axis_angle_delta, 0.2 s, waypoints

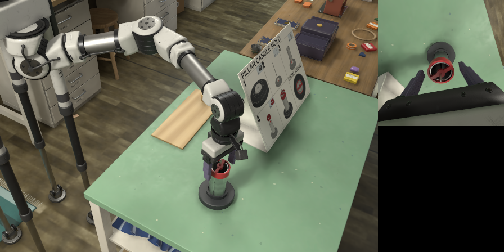R 861 69 130, 0 1 -100, -30 -95 -1, 85. Camera 1141 -587 935, -37 63 -68, 84 53 3

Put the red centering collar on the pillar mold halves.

position: 0.0 0.0 2.0
